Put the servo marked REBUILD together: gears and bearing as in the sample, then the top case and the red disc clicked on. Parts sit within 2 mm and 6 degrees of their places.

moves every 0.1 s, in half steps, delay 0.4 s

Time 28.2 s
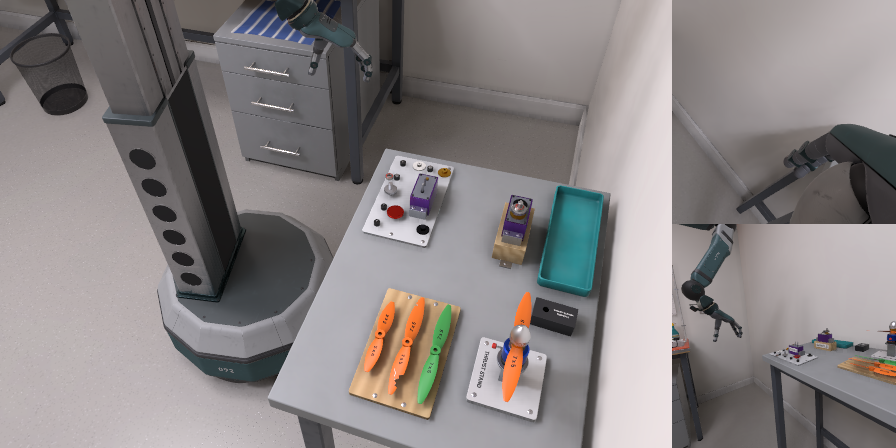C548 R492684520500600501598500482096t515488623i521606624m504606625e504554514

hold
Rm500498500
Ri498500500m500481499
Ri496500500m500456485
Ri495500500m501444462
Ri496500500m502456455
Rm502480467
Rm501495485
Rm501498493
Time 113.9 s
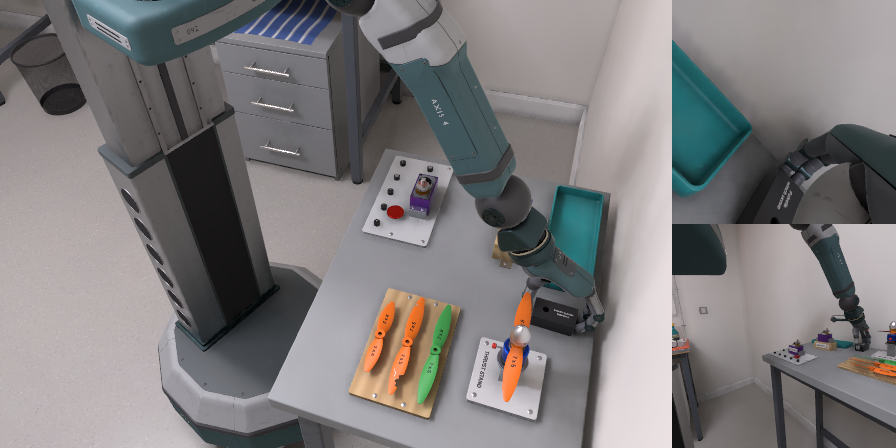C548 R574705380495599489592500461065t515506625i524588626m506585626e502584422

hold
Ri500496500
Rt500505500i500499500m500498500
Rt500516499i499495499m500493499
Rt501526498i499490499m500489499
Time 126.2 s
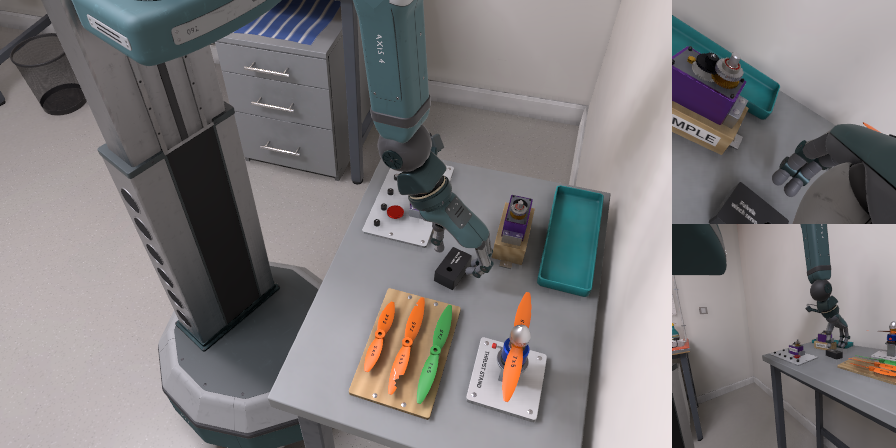C548 R538697404498600510579507439048t515515624i524578625m506578626e500557423

hold
hold
R501512499
R501524499
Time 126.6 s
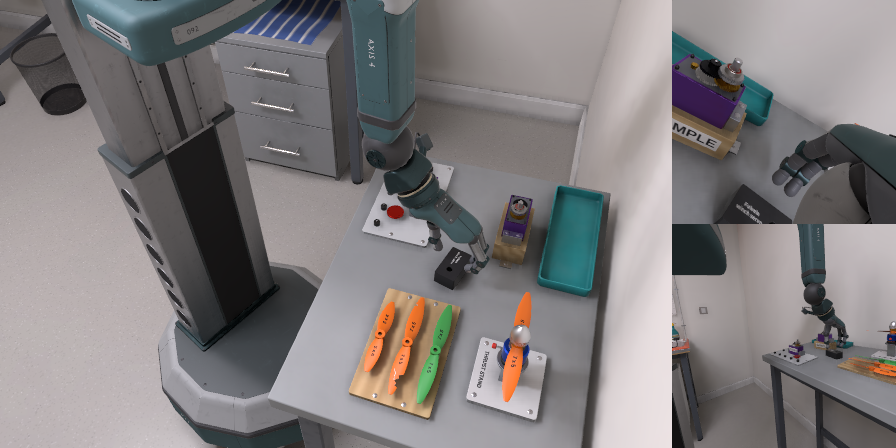C548 R538697405505600507579500438048t515515624i524578625m506578626e501558423

R500530500
R500526500
R499524499
R499520499
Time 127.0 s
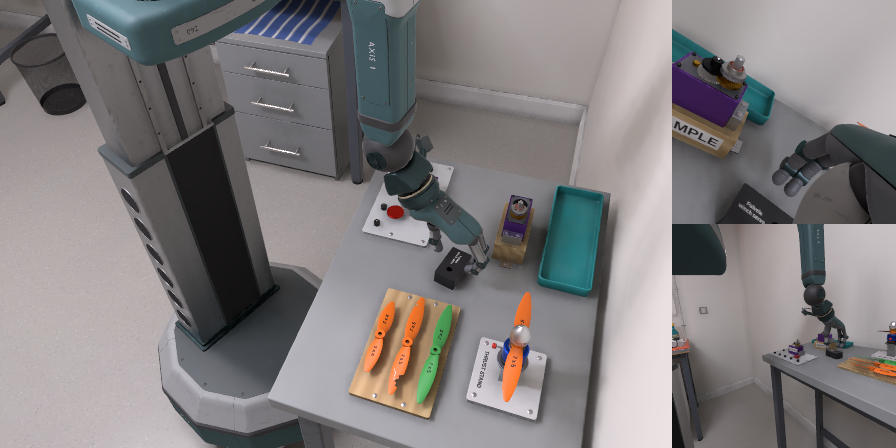C548 R538700405505600507579500438048t515515624i524578625m506578626e501560422

R500512500
hold
hold
hold
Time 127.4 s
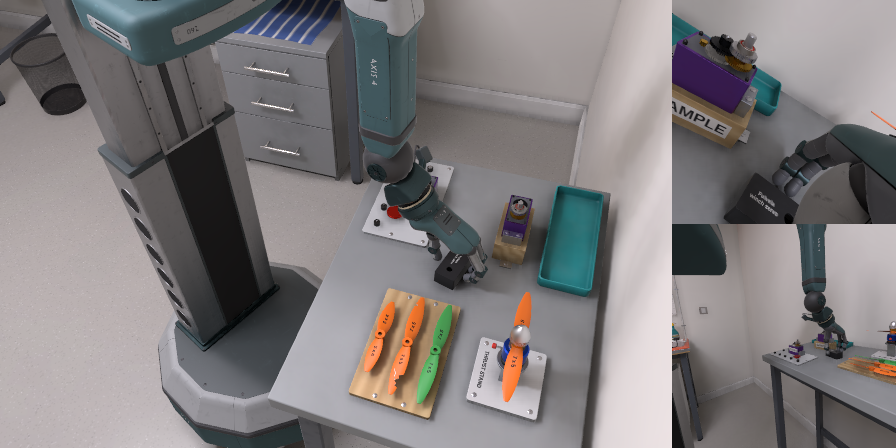C548 R538705405505600507579500438048t515515624i524578625m506578626e502564422

Rt500506500i500495500m500495500
hold
Ri500495500m500495500
Rt500504500i500495500m500494500
Rt500503500i500495500m500495500
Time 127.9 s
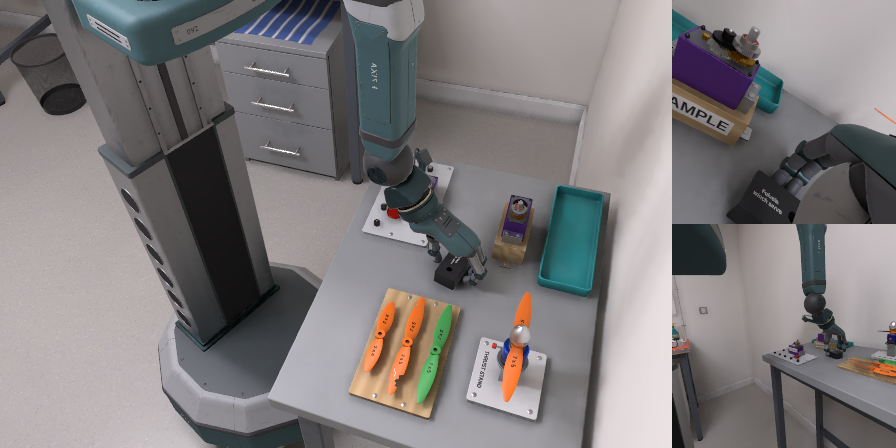C548 R538705405505600507579500438048t515515624i524578625m506578626e502566422

Rt500503500i500495500m500494500
Rt500501500i499500500m500499499
Rt501514497i499495498m500494497
Rt502527492i499489497m500488495
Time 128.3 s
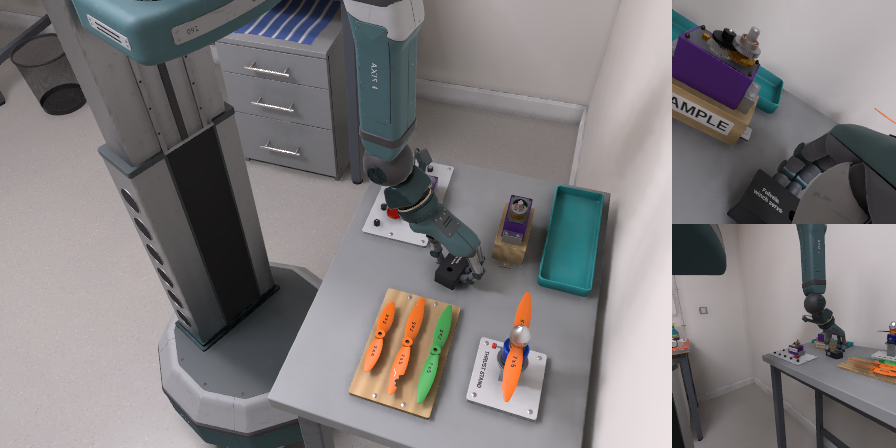C548 R538705405505600507579500438035t515521624i524571625m506571626e502566422

Rt503535488i498484496m499484494
R500492500i498484496m499484494
R500482500t503533488i498483495m499482494
R499468501499500499500
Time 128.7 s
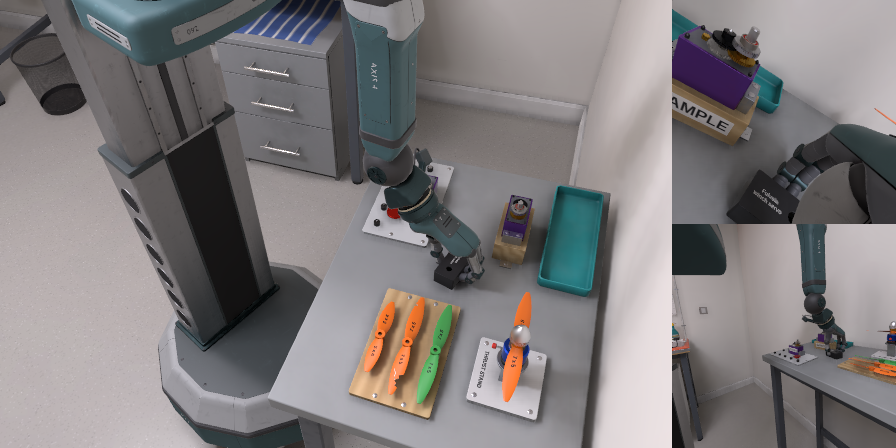C548 R538705405505600507579500438032t516523624i524570625m507570625e502566422

R499456501499500496500
R497442511497500494500
R495428524496496493500
R489424545495492491500
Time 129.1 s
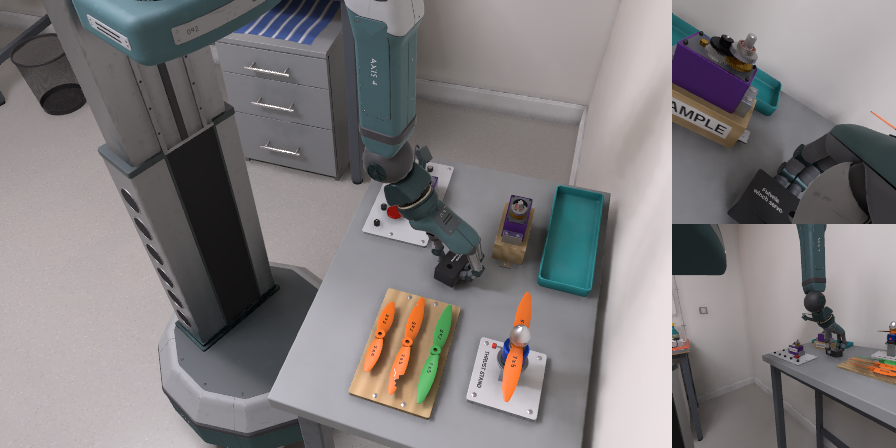C548 R538703405505600507579500438031t516524624i523569625m506570625e502564422

R486434567496488490500
R483454586499486493500
R483474597501482499500
R483490600504480504500
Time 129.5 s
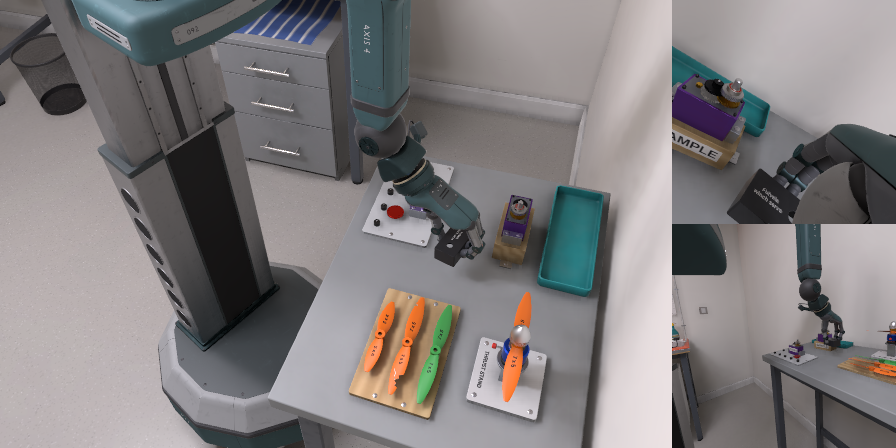C548 R537690408509599504580495440031t516524624i524569625m507570625e500554424

R483500600505478509500
R486504589505480512500
R490506572505484509500
R492510553503488506500
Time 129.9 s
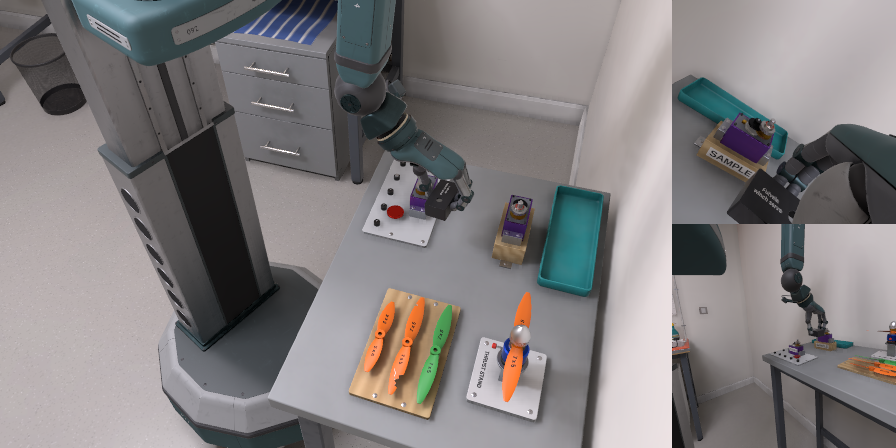C548 R533682428511599505586492450031t516524624i524569625m507570625e502544436

R494514538501492504500
R497512524503494503500
R499506514
hold
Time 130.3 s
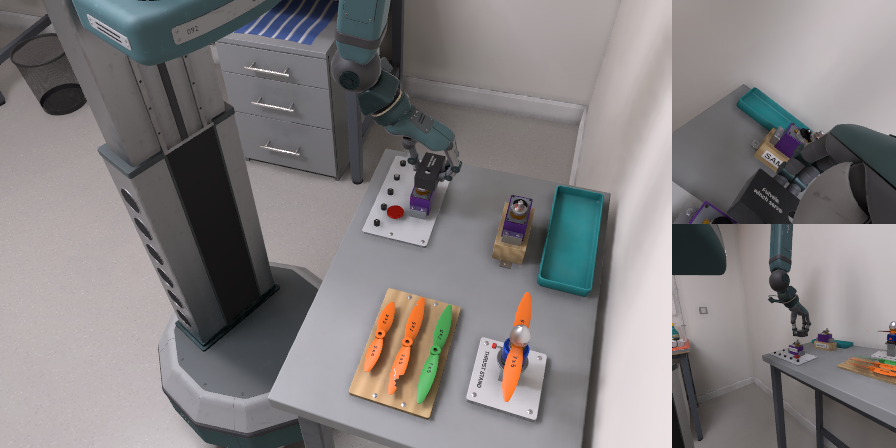C548 R530683443505600508592499461031t516524624i524569625m507570625e505543445

hold
hold
R500508500
R500516500500500503500
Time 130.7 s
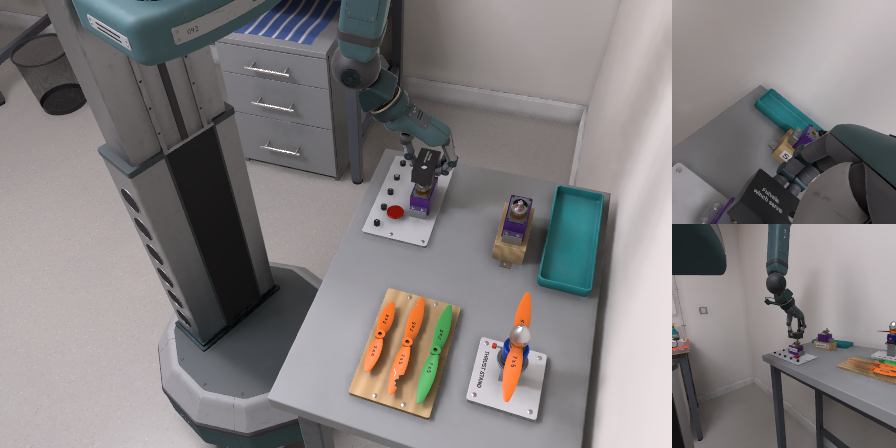C548 R530684447503600509593501463031t516524624i524569625m507570625e507544447

R499522499
R499524499
R501524499
R500522500
R500518500
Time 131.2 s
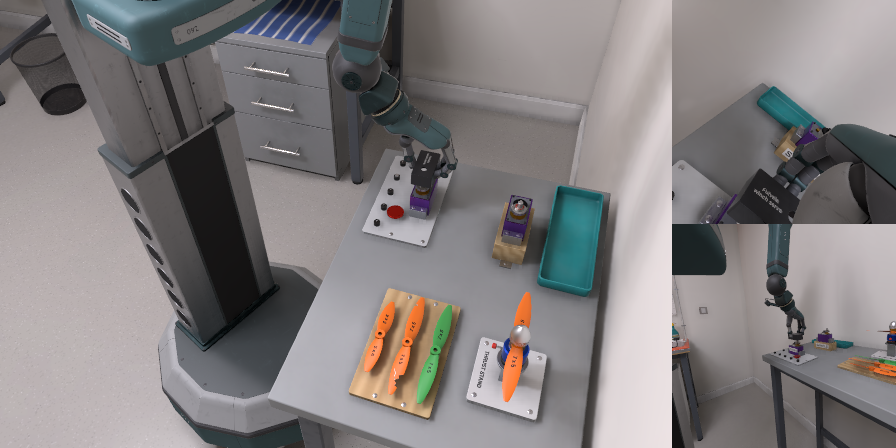C548 R530687447502600510593502463031t516524624i524569625m507570625e507547447

R500516500
R500514500
R500512500
R500508500
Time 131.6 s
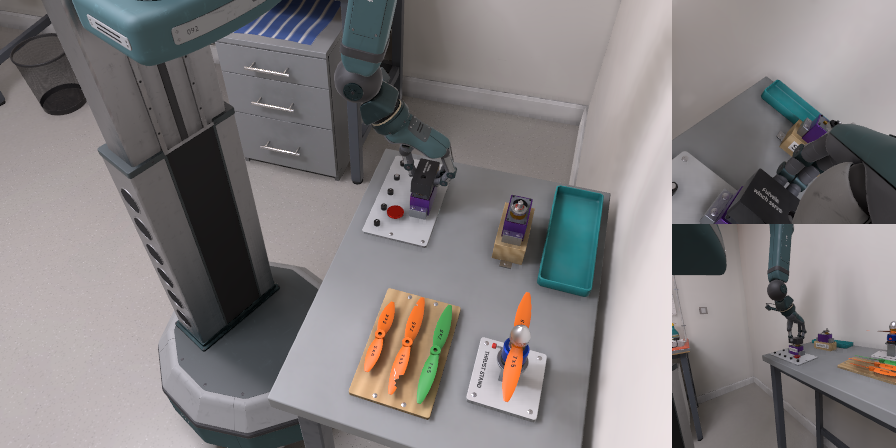C548 R530692447502600510593502463031t516524624i524569625m507570625e509552447

hold
R500504500500500500500
hold
R500506500t502534487
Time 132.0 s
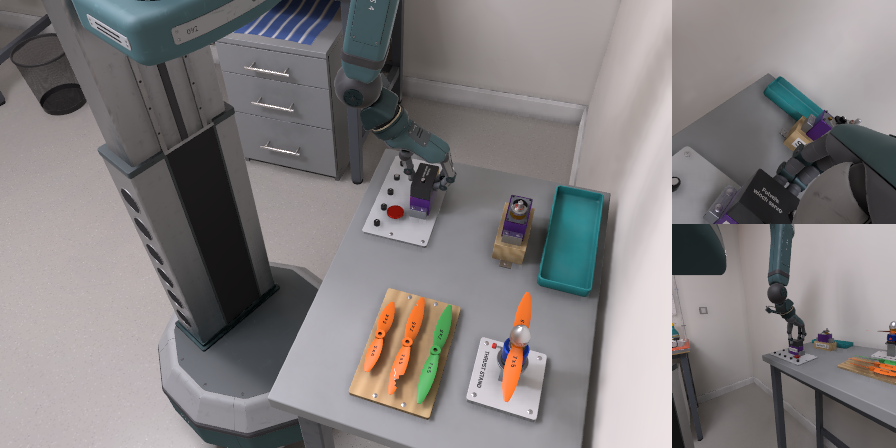C548 R530694447502600509593502463031t516524624i524569625m507569625e510554446

R500510500
R500516500
R500522500
R500526500
R500528500
hold
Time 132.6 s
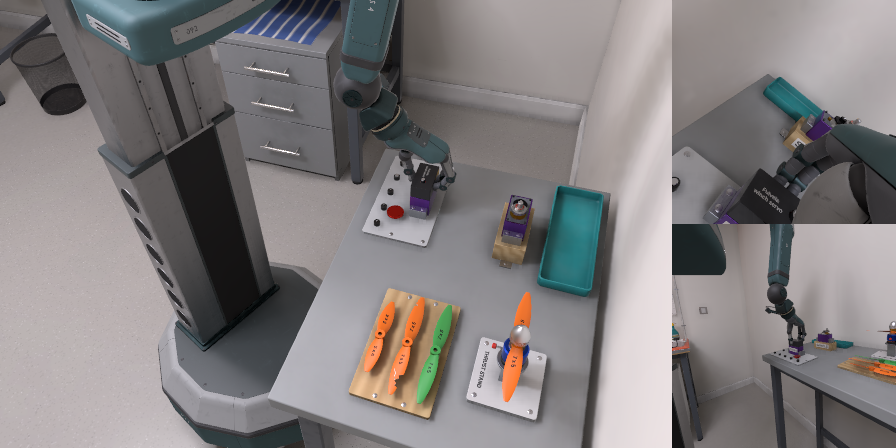C548 R530694447503600509593501463030t516523624i524569625m507569625e510554446

R497520500
R497512500
R497506500
R497500500
R499498499
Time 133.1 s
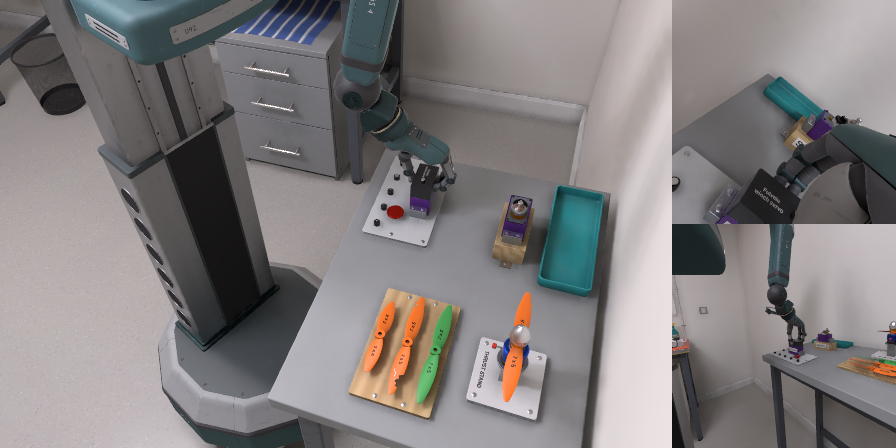C548 R530695447503600509593501463030t516523624i524568624m506568624e510555446

hold
R500500500
hold
Rt503532489i498485496m499484494
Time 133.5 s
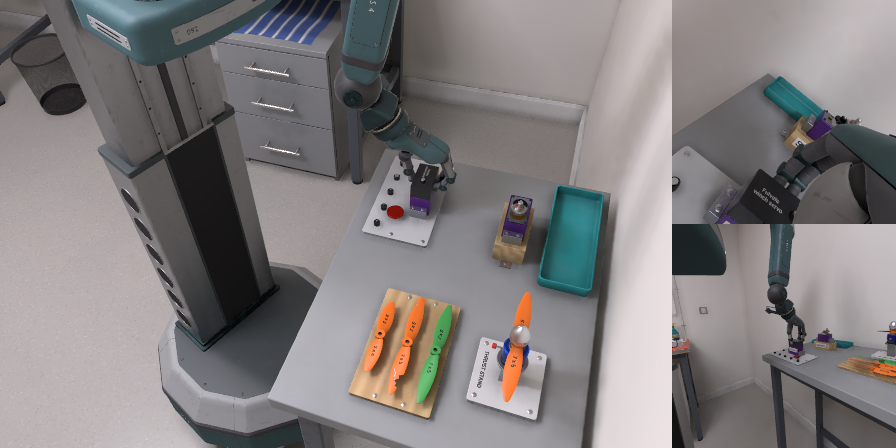C548 R530694447502600509593501463031t516523624i524569625m507569625e510554446

Rt502525493i499488497m499488495
Rt501518496i499492498m499491497
Rt501514498i499494499m500493498
Rt500511498i499495499m500494498
R499498501t500510499i499496500m500495499
R499496499t500508499i500497500m500496499
R499496499t500507499
Rt500506499i500497499m500496499
hold
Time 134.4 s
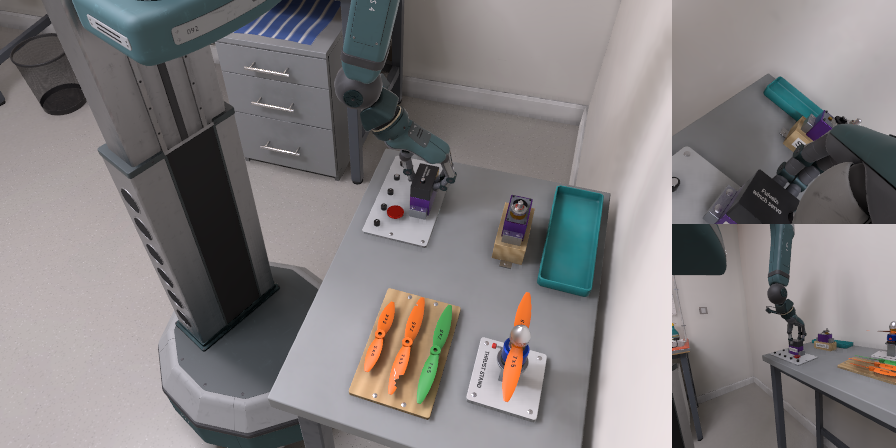C548 R530694447502600509593501463032t516522624i524569625m506569625e510554446

Rt500505499
Rt500504499i500498499m500497499
Rt500501500i500499500m500499500
R499500501t500499500i500501500m500501500
Rt500497500i500503500m500503500
R500498500t500497500i500504500m500504500
R500486500
R499472499t500499500
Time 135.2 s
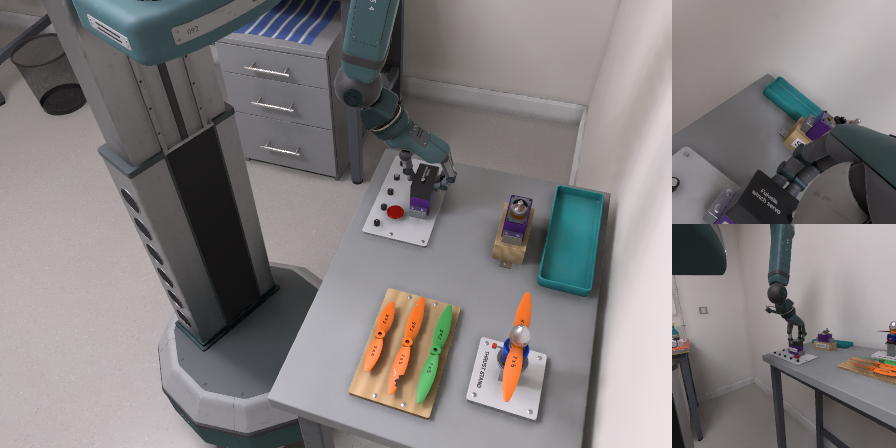C548 R530694447502600509593501463035t516521625i524570625m507571626e510554446

R494464497t500501500
R490464495500502500500m500500499
R482474492500504500500
R477488486500506500500t499501500
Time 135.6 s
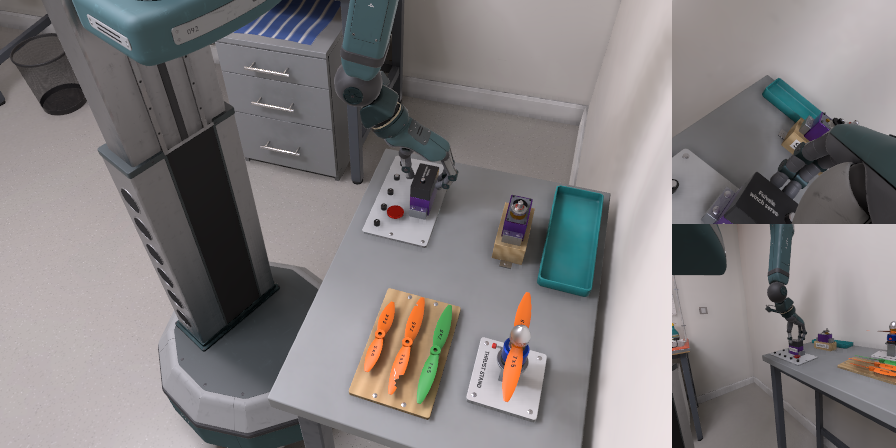C548 R530691447502600509593502463041t516518625i524574625m507574626e509551447

R482496489
hold
hold
hold
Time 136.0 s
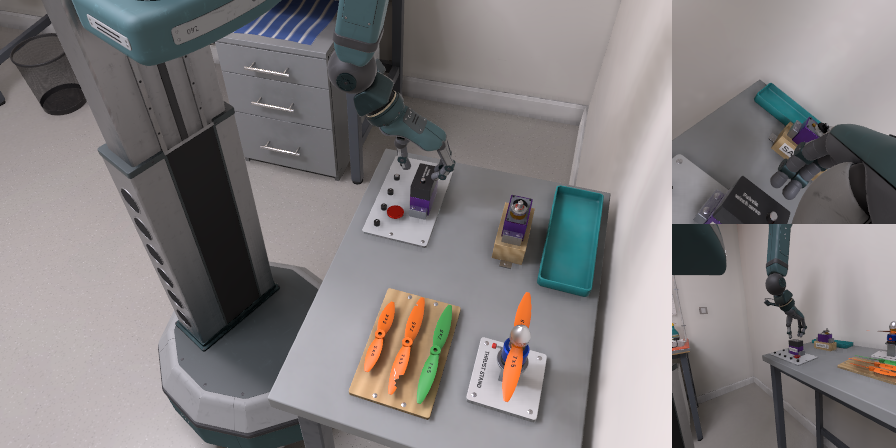C548 R527685445503600509592501461040t516519625i524574625m507574625e506545445

Rt500499500i499501500m500499500
Rt500493501i498509502m499491496
Rt500481501i495521501m498475479
Rt500473499i495525499m499470459
